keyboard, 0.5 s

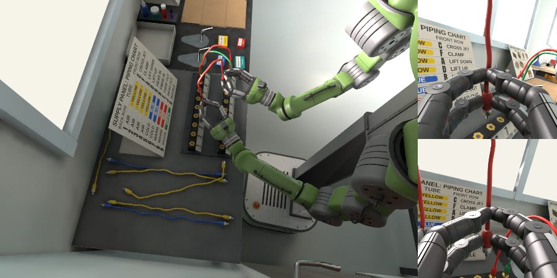R 83 747 553, -90 -13 41, 43 -25 86, 0, tips 19 -1 144, 18 8 148, -18 10 145, -18 -12 145. L 10 810 480, -57 -16 81, 82 -16 55, 0, tips 18 4 146, 18 -6 147, -18 -11 145, -18 11 145. Base. Camera 1776, 3 92 39, 100 -3 0

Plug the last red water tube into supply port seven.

R> d22 f57 s22 k7 q8 j1 L> a29 f2 w88 k6 e14 j4
